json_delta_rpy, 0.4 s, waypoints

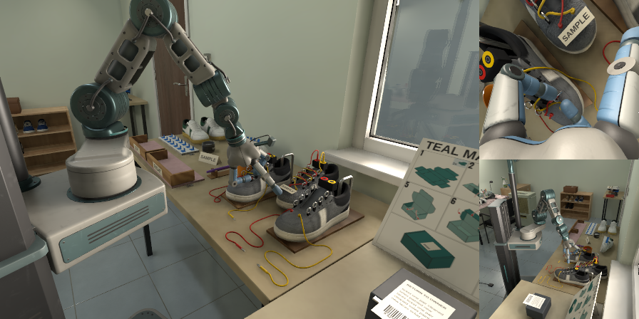R 467 -152 75, 39 -14 -91, -86 32 -41, 14, tips 0 -17 128, 124 0 138, 0 16 127, -124 0 139. Base. Camera -229 -583 456, 77 54 -35, 58 -82 0

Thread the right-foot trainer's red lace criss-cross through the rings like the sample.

{"arm": {"position": {"x": 5.8, "y": -2.9, "z": -12.4}, "rotation": {"roll": -0.1, "pitch": -0.5, "yaw": -0.1}, "thumb": {"thumb_x": 0.0, "thumb_y": -0.2, "thumb_z": 0.0}, "index": {"index_x": 0.1, "index_y": 0.0, "index_z": -0.5}, "middle": {"middle_x": 0.0, "middle_y": 0.7, "middle_z": 0.1}, "ring": {"ring_x": -0.1, "ring_y": 0.0, "ring_z": -0.5}}}
